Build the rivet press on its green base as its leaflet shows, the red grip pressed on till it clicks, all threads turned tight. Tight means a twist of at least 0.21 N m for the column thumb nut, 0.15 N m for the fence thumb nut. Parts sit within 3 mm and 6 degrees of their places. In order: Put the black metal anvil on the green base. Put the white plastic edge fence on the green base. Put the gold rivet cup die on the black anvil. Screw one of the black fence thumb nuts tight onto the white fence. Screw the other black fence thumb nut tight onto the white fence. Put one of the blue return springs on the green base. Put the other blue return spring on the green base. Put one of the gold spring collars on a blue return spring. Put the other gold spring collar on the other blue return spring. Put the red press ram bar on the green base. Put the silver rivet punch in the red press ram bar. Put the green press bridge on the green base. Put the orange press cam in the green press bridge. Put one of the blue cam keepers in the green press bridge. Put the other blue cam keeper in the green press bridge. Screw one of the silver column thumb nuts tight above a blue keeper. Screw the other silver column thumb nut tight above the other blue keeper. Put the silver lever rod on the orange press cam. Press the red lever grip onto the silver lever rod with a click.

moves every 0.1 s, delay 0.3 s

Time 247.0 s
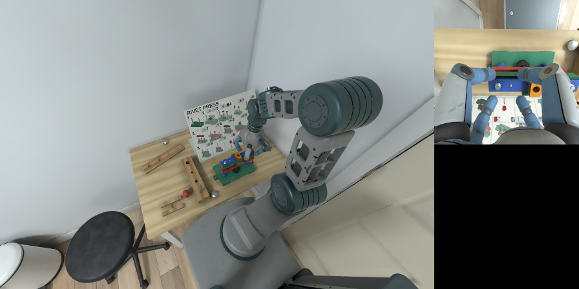C552 R538658368499600500405499532059t500461657i539500657m500539657r461500657e555548313 E472552

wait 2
R500495499
R499487499
R493482493500497500500
R483481483500493500500
R474486472500487500500
R467492466500480500500
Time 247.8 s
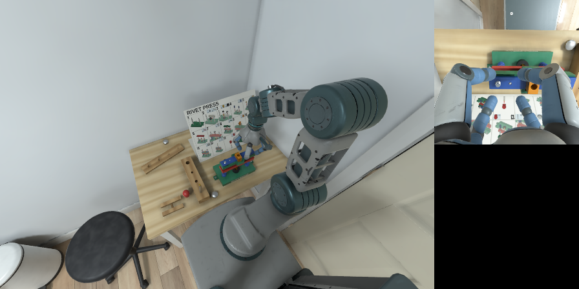C552 R537654366499600500405498530059t500461657i539500657m500539657r461500657e555548309 E472552

R464499462499475499500
R462503461499473500500
R463507462499473500500e499500498
R464512463500474500500e492499503
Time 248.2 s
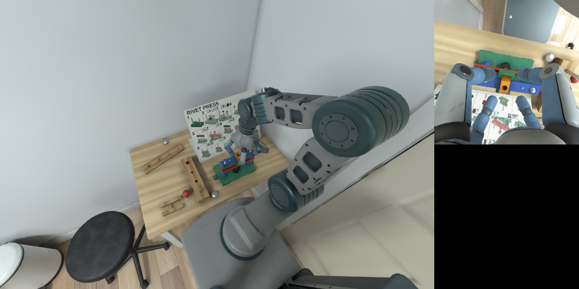C552 R524650353499600500400499505060t500461657i539500657m500539657r461500657e558547301 E472552

R465521463500474500500e484500510
R468531468499473500500
R475539475499473500500
R482545481499474501500e460507517
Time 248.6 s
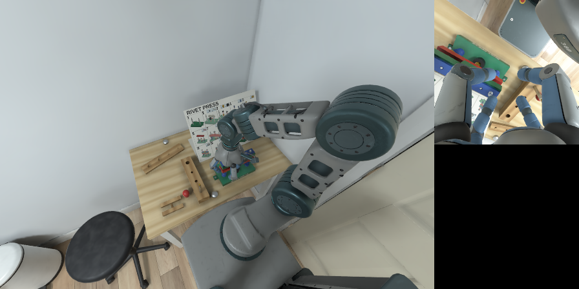C552 R507656337500600501407500462060t500461657i539500657m500539657r461500657e555547303 E472552

R488548487500478501500
R493548493500484501500
R497541498500491501500
R499530500
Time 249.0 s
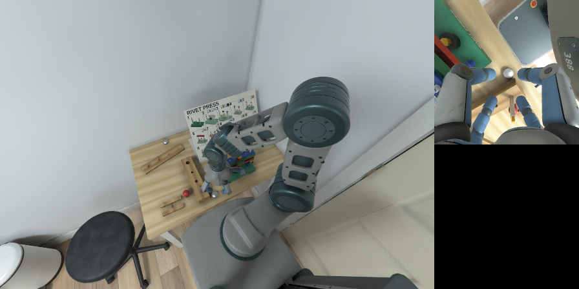C552 R500673329501600500424500435060t500461657i539500657m500539657r461500657e539550311 E472552

R501518500
R501508500500500500500
hold
hold
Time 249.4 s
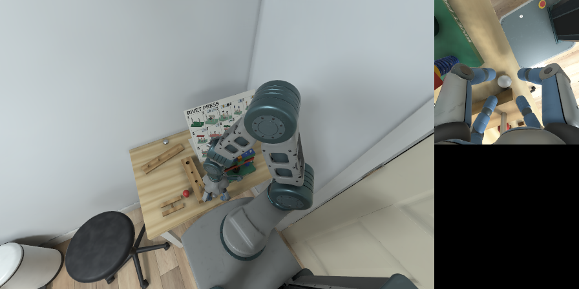C552 R500686329500600500429500429060t500461657i539500657m500539657r461500657e527555317 E472552

R500507500
R499515500
R499518500
R500516500
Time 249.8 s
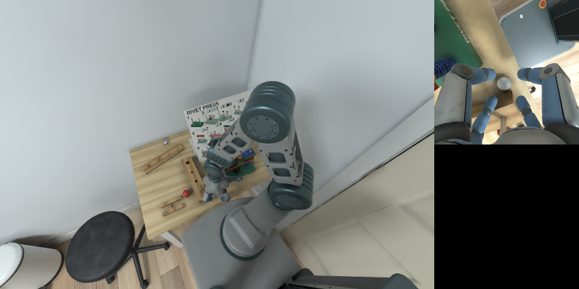C552 R500689329500600500430500429060t500461657i539500657m500539657r461500657e525556318 E472552

R501510500
R500503501
hold
Rt500502499i496500499m500496499r504500499
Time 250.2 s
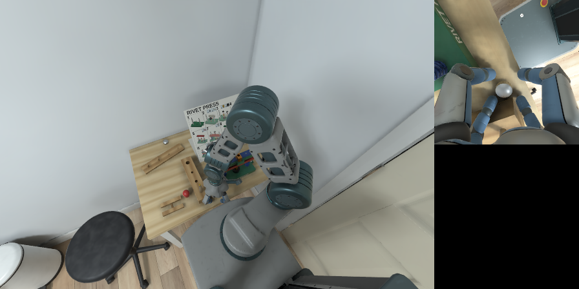C552 R500694328500600500430500429059t500461657i539500657m500539657r461500657e519560320 E472552

Rt500500501i500500501m500500501r500500501
Rt500504501i496500501m500496501r504500501
hold
Rt500506500i495500500m500495500r505500500
Rt500506500i494500500m500494500r506500500
Rt500506500i494500500m500494500r506500500
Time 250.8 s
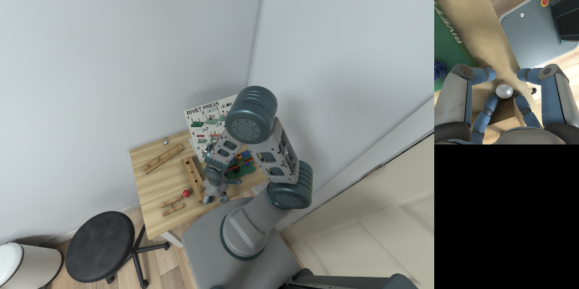C552 R500694329500600500430500429055t500463658i537500658m500537658r464500658e519560320 E472552

Rt500506500i495500500m500494500r506500500
Rt500506500i494500500m500494500r506500500
Rt500506500i494500500m500494500r506500500
Rt500506500i494500500m500494500r506500500
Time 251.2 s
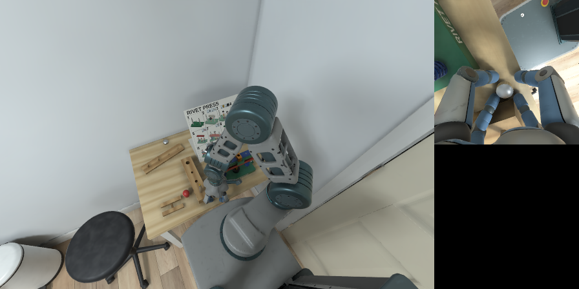C552 R499694329500600500430500429042t500470658i530500658m500530658r469500658e519560320 E472552

Rt500506500i494500500m500499500r501500500
Rt500506499i494500499m500500499r501500499
Rt500501499i494500500
R500501499500500500500t500503499i498500499m500496499r504500499
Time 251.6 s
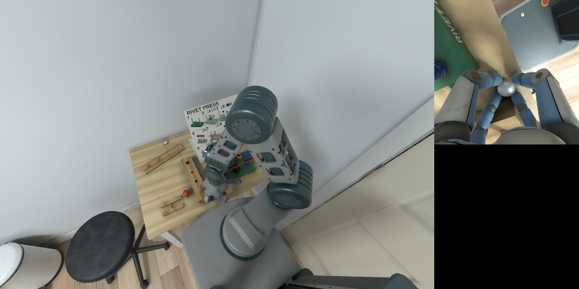C552 R499694329500600500430500429029t500477658i524500658m500525658r474500658e519560320 E472552

Rt500507497i493500496m500488496r511500496
R500501500t500511495i486500493m500482493r518500493
Rt500513494i482500491m500479490r521500490
hold
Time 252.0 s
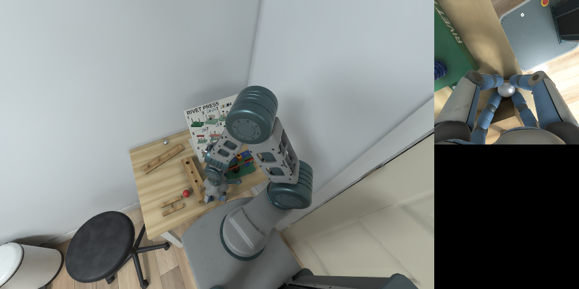C552 R499694329500600500430500429027t500480658i520500657m500526658r474500658e519560320 E472552

hold
R501492500
R501481500e519490491
R500467500e533482485
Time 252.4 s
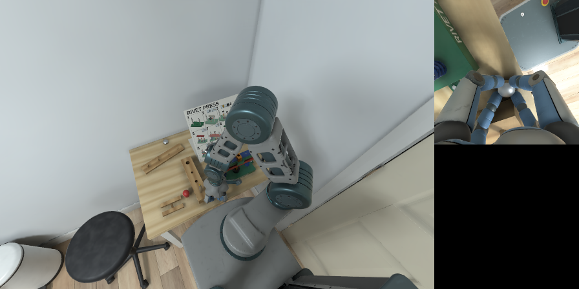C552 R499694329500600500430500429025t500481657i519500657m500525658r475500658e519560320 E472552

R500456500
R503450503500502500500
R506449506500505500500
R512451511500506500500
